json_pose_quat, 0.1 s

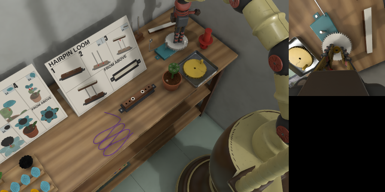R 747 -44 60, -1 0 -100, 95 -30 -1, 25. Base. Camera -13 569 1145, 42 -24 -87, -47 -88 1
{"arm": {"position": [0.747, -0.044, 0.060], "rotation": [0.003, -0.806, -0.591, 0.002], "gripper": 0.025}, "base": [0.000, 0.000, 0.000]}

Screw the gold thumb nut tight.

{"arm": {"rotation": [0.000, -0.932, -0.363, 0.006], "gripper": 0.015}}
